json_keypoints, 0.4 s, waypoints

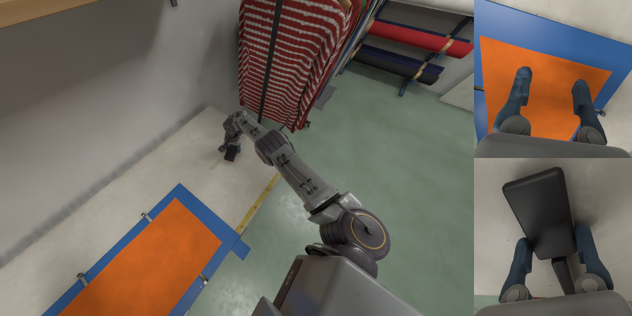R 504 -404 883, 0 0 -100, 94 34 0, 53. L 406 472 977, 0 8 -100, 100 0 0, 50. Base. Head -52 59. Camera 202 -53 1559, 32 -40 -86, -79 -62 0
{"right": {"points": [504.0, -403.8, 1002.8, 469.6, -416.5, 882.9, 538.1, -392.0, 882.7]}, "left": {"points": [405.8, 461.6, 1096.1, 440.7, 471.7, 976.5, 370.5, 471.7, 976.6]}, "base": [0.0, 0.0, 0.000], "head": [-0.905, 1.033]}

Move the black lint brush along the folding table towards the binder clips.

{"right": {"points": [504.2, -404.9, 1024.5, 461.2, -419.7, 904.3, 547.5, -388.2, 904.7]}}
